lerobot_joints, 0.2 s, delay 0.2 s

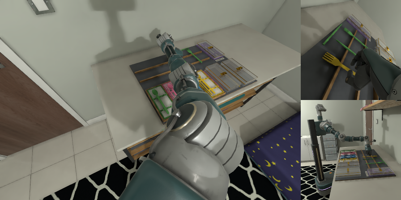R joints 33 54 7 38 -2 -82 80, 366 -778 32, -3 -3 -100, -50 -86 4, 6, tips 17 32 106, 18 62 108, 6 43 74, -10 41 66, -21 39 59. Torso joints 694. Base. Head -56 55. Camera 93 -66 609, 32 -47 -82, -83 -56 0
{"j1.pos": 32.9, "j2.pos": 54.0, "j3.pos": 7.3, "j4.pos": 37.9, "j5.pos": -1.8, "j6.pos": -81.8, "j7.pos": 79.8, "grip.pos": 6, "thumb_x.pos": 17.3, "thumb_y.pos": 31.9, "thumb_z.pos": 105.8, "index_x.pos": 17.9, "index_y.pos": 62.1, "index_z.pos": 107.5, "middle_x.pos": 6.3, "middle_y.pos": 43.3, "middle_z.pos": 73.8, "ring_x.pos": -9.6, "ring_y.pos": 40.6, "ring_z.pos": 65.8, "little_x.pos": -21.2, "little_y.pos": 39.2, "little_z.pos": 59.4, "t1.pos": 693.5, "forward.pos": 0.0, "left.pos": 0.0, "turn_left.pos": 0.0, "pan.pos": -55.7, "tilt.pos": 55.0}

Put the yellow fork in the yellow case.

{"j1.pos": 34.0, "j2.pos": 53.0, "j3.pos": 6.6, "j4.pos": 34.2, "j5.pos": -2.6, "j6.pos": -78.7, "j7.pos": 80.7, "grip.pos": 6, "thumb_x.pos": 17.4, "thumb_y.pos": 32.1, "thumb_z.pos": 105.8, "index_x.pos": 17.5, "index_y.pos": 61.8, "index_z.pos": 107.3, "middle_x.pos": 6.2, "middle_y.pos": 43.6, "middle_z.pos": 73.6, "ring_x.pos": -9.6, "ring_y.pos": 40.6, "ring_z.pos": 65.8, "little_x.pos": -21.4, "little_y.pos": 39.4, "little_z.pos": 59.0, "t1.pos": 693.6, "forward.pos": 0.0, "left.pos": 0.0, "turn_left.pos": 0.0, "pan.pos": -55.6, "tilt.pos": 55.0}
